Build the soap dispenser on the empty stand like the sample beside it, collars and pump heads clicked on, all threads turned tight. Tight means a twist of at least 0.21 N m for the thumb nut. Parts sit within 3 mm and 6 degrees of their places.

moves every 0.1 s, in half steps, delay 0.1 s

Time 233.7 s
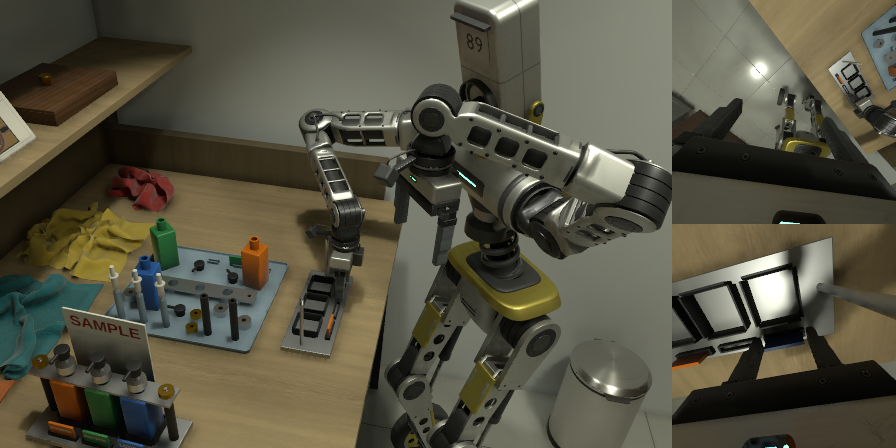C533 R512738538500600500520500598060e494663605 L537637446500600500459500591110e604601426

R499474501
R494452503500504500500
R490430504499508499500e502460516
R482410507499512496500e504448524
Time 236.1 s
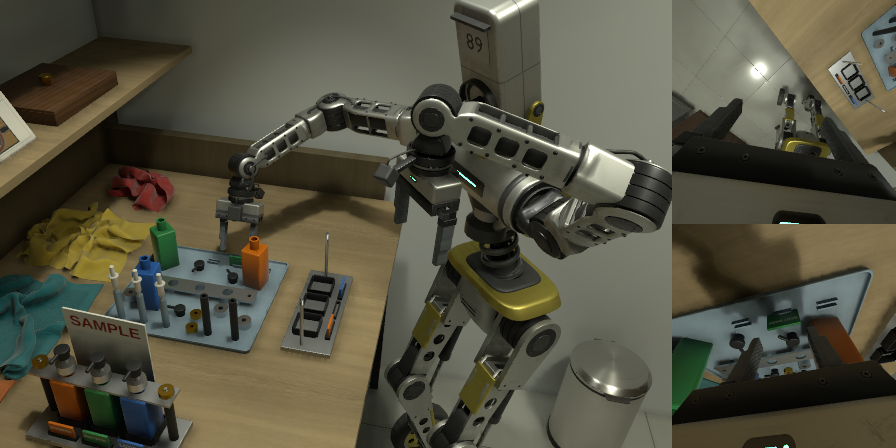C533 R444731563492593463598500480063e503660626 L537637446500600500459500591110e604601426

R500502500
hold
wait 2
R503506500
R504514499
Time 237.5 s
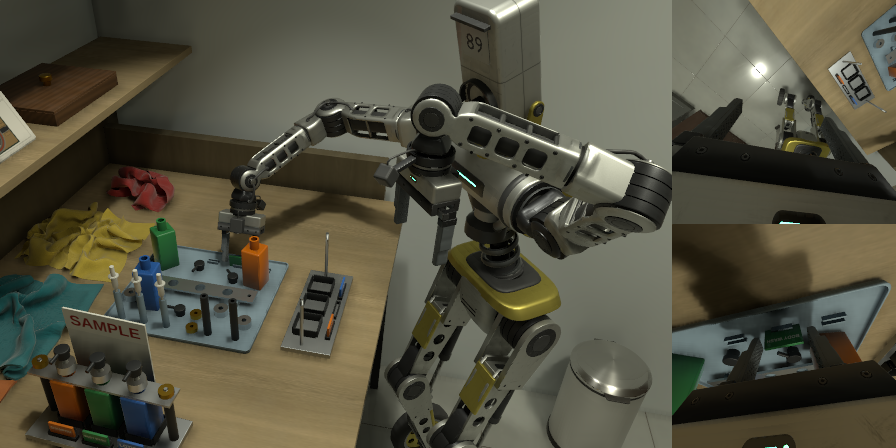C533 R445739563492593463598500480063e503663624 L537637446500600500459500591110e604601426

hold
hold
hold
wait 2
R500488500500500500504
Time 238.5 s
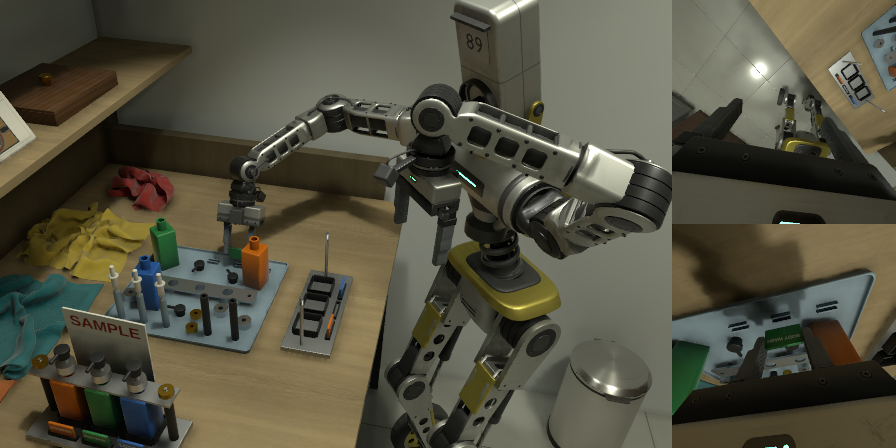C533 R445728563492593463598501480049e504659627 L537637446500600500459500591110e604601426

R515404490499474499500e499462504
R527412484499454499500e499478499
R541426478497434497500e490488487
R552444473497416497500e479486473
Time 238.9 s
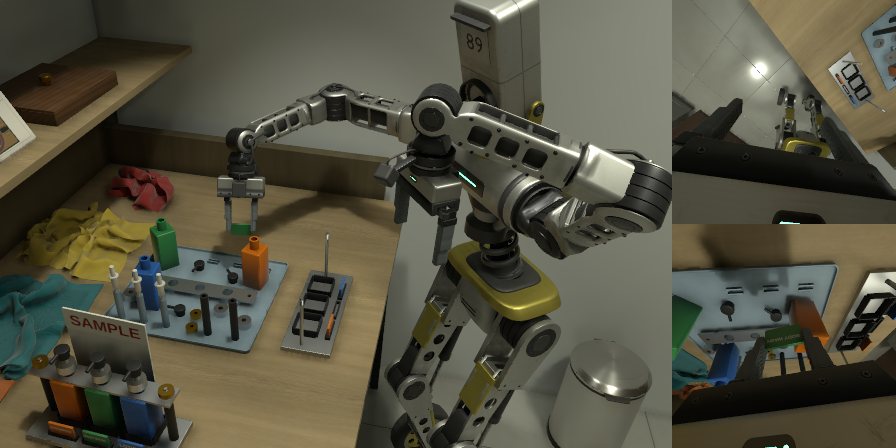C533 R451709560506592461599499514049e503653626 L537636446500600500459500591110e604601426

R556458468497404497500
R559472468497398494500
R561484473499396493500
R558498476500396494500
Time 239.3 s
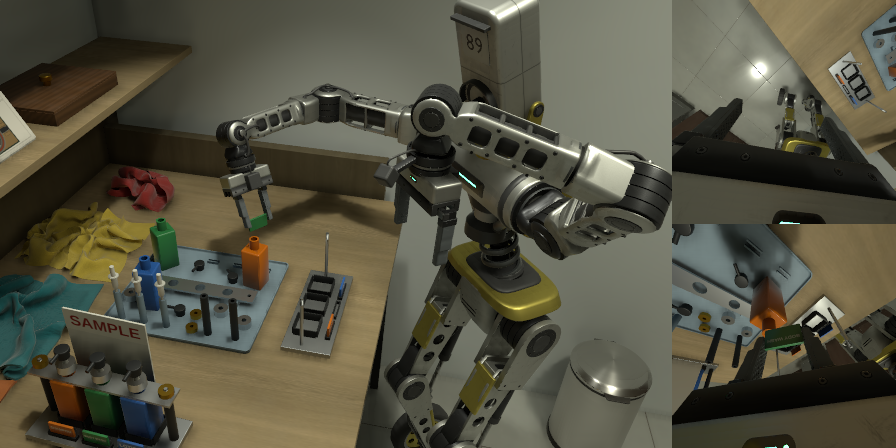C533 R465702553537590479554497584049e497652616 L537637446500600500459500591110e604601426

R556510477500396494500
R554520477501396496500
R551524477501398496500
R549526478501398496500e483490438
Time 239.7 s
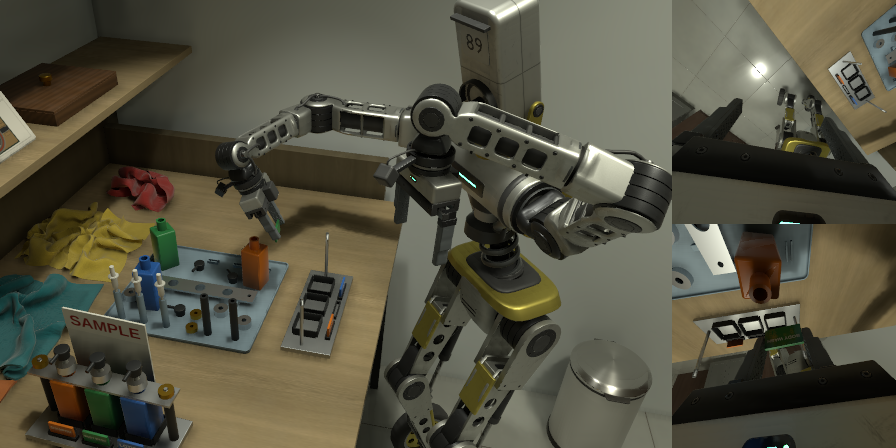C533 R476705548544589509488495599049e492653603 L537637446500600500459500591110e604601426

R547528478503398497500e487468436 Le501498499
R542528477504398499500e490464434
R541528476504396499500e494472435
R539526474504396499500e497480435
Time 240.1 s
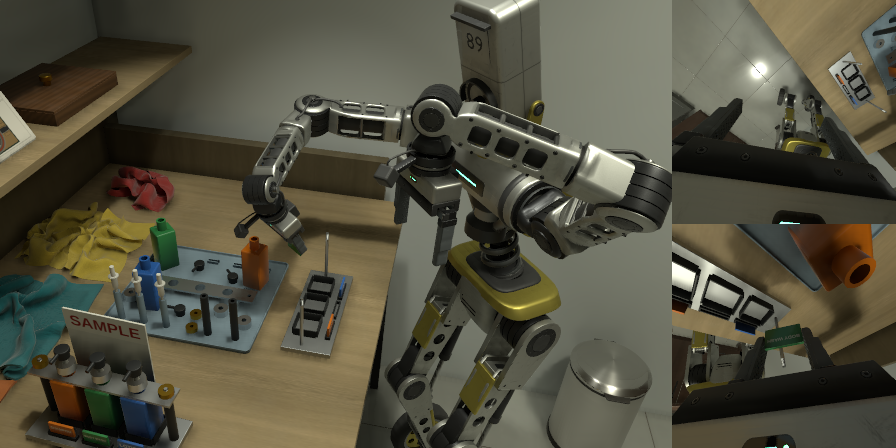C533 R485712543525588541421494561049e490647588 L537637446500600500459500591110e604601426

R538526470504398499500e501476436
R537526469504398501500e504480436
R537526466504398501500e505492443
R537528463504398501500e507496448
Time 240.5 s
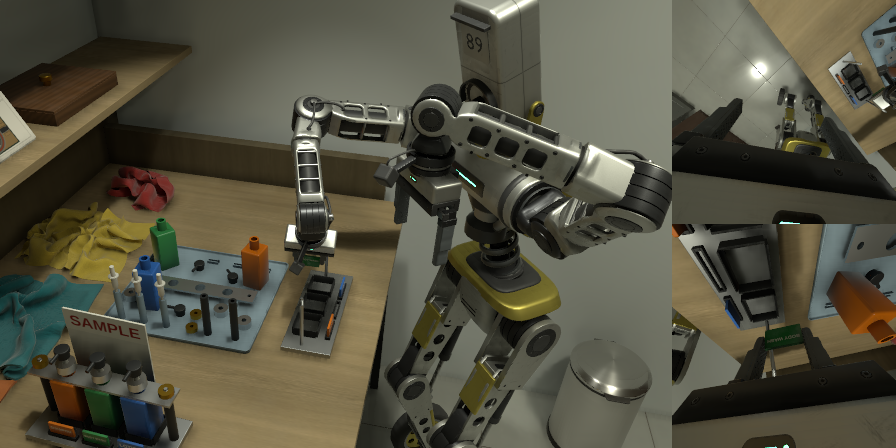C533 R494718536486585550401492487049e490643575 L537637446500600500459500591110e604601426

R536528460503398503500
R539528457501398504500
R541528456501402504500e507508462
R536530460500412503500e507516470
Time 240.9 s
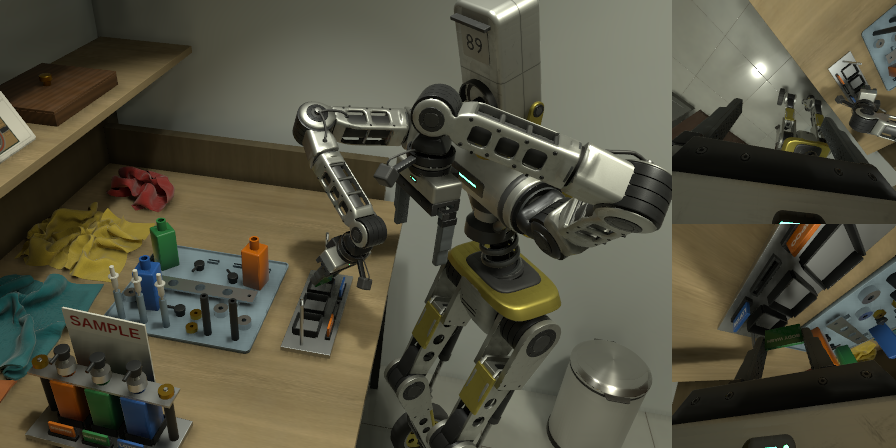C533 R503725526450583523446491416049e492643564 L537636446500600500459500591110e604601426

R531532466500426503500
R524530473499448501500
R517524483499466501500
R507516493499484501500
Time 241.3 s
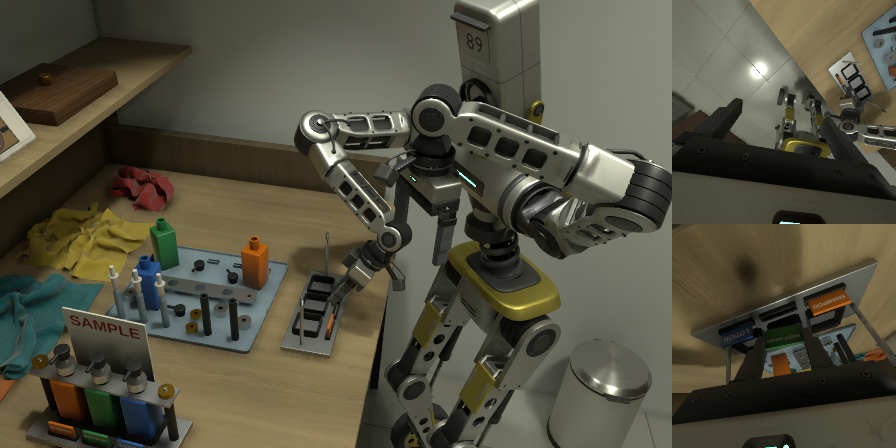C533 R508731521444582503480490403049e493646560 L537637446500600500459500591110e604601426

R503510497500494500500
R499504499500500500500
R499502501
hold
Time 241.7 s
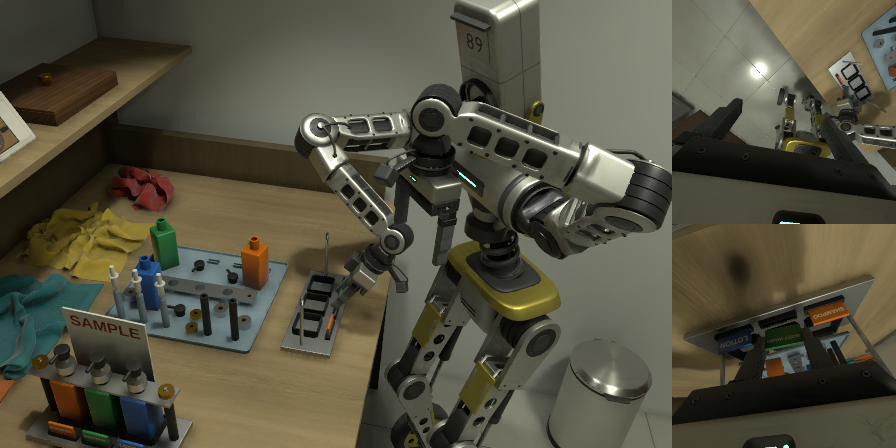C533 R508732521443582502481489403049e493647559 L537637446500600500459500591110e604601426

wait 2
R500502500
R499506501
R499510501
R499510501
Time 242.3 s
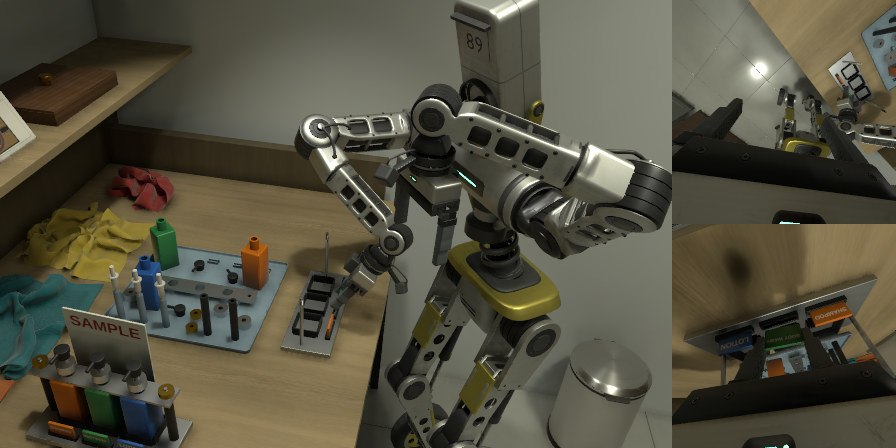C533 R508733521443582503480489403049e493648559 L537637446500600500459500591110e604601426

R497508500
R499506499
R501502499
R503502500
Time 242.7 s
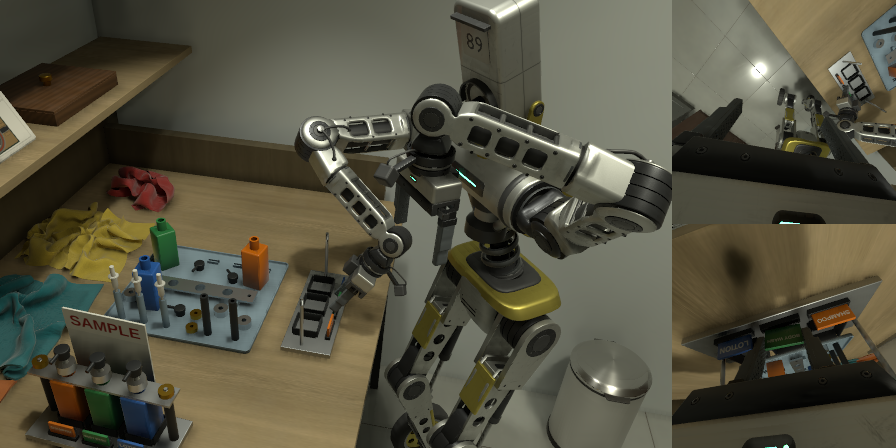C533 R508734521443582503480489403049e493648559 L537637446500600500459500591110e604601426

R503502500
R504504501
R504504504
R501502507503500494500
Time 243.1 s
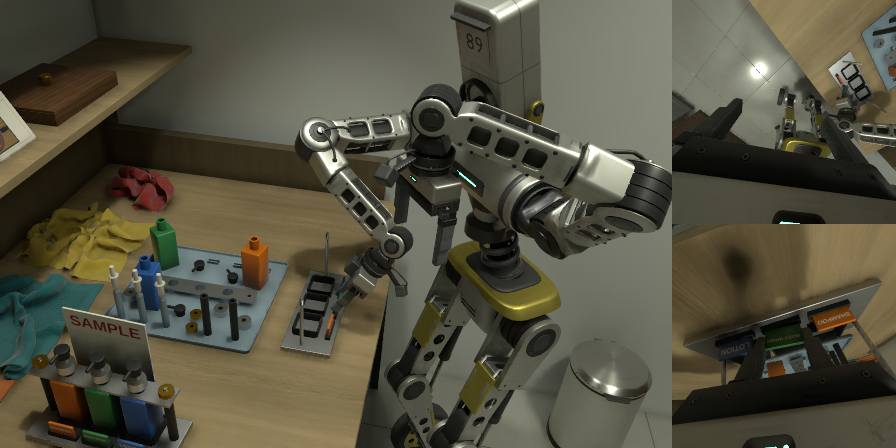C533 R508734522443582502481490402049e493649559 L537637446500600500459500591110e604601426

R499504504504500484500
R499506501507500476500
R497506500507498476500
R497508500508498477500
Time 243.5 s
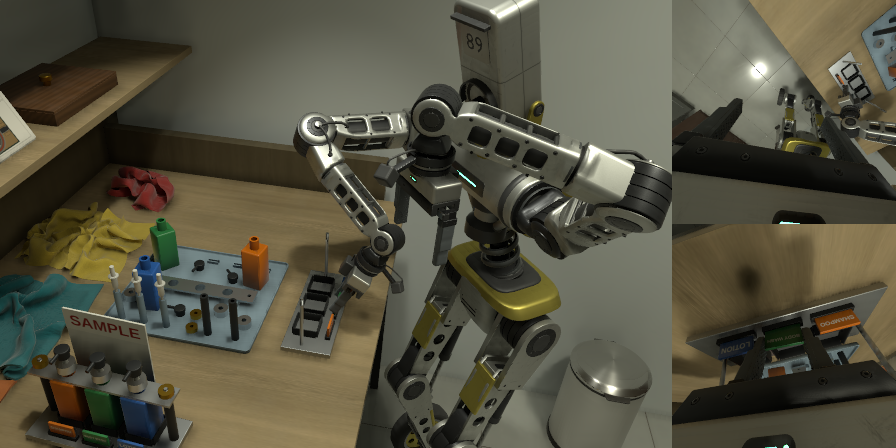C533 R507736522457590506480497402049e492647564 L537637446500600500459500591110e604601426

R496508499507500482500
R497506500501500490500
R500504500
R500502500500500500500
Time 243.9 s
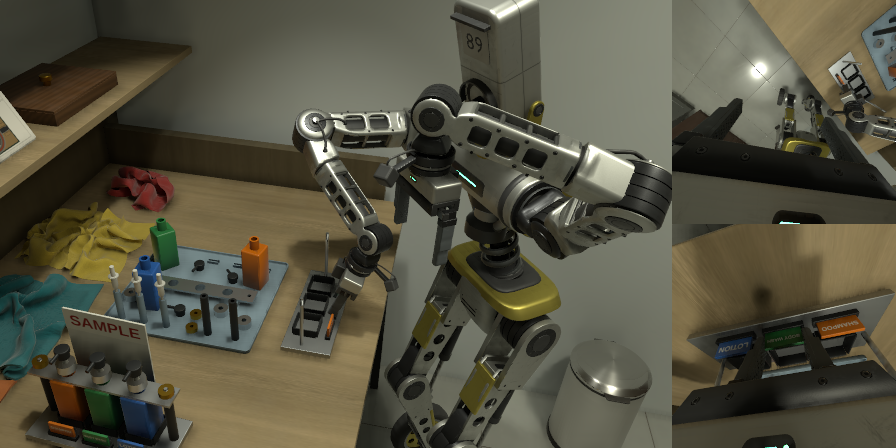C533 R507737522463593507480500402049e491647567 L537637446500600500459500591110e604601426

hold
hold
R500500500500500500511
hold
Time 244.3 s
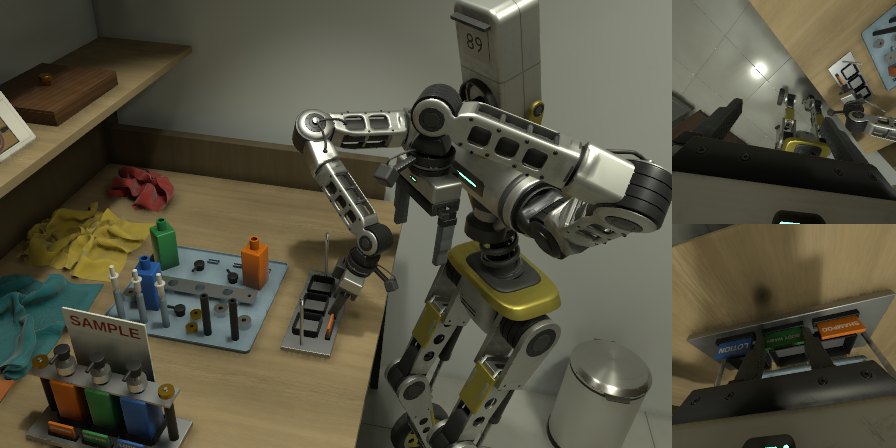C533 R507737522464593508480500402060e491648567 L537637446500600500459500591110e604601426

hold
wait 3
R500486500
R499472501
R494452503499506499500
